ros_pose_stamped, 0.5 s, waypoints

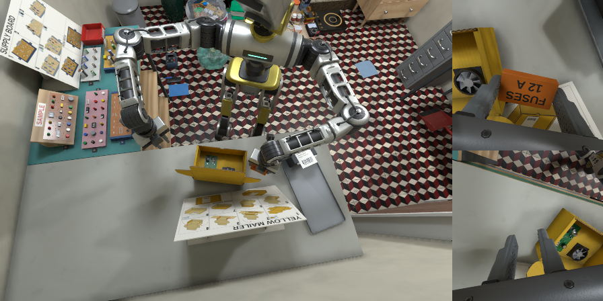R 501 -285 189, -2 14 -99, -78 61 10, 28. L 485 115 114, 0 0 -100, 23 97 0, 69. Base. Camera 722 1 935, -32 -5 -95, -23 97 3
right_pose: {position: {x: 0.5012, y: -0.2848, z: 0.1890}, orientation: {x: -0.435, y: 0.898, z: 0.065, w: 0.023}}
right_gripper: {position: 0.0282}
left_pose: {position: {x: 0.4855, y: 0.1150, z: 0.1140}, orientation: {x: -0.113, y: -0.994, z: -0.001, w: 0.001}}
left_gripper: {position: 0.0688}
base: {forward: 0.0000, left: 0.0000, turn_left: 0.000}

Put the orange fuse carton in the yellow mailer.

right_pose: {position: {x: 0.5013, y: -0.2847, z: 0.1893}, orientation: {x: -0.435, y: 0.898, z: 0.066, w: 0.024}}
left_pose: {position: {x: 0.4599, y: -0.0168, z: 0.1037}, orientation: {x: 0.058, y: -0.998, z: 0.000, w: 0.002}}
left_gripper: {position: 0.0667}
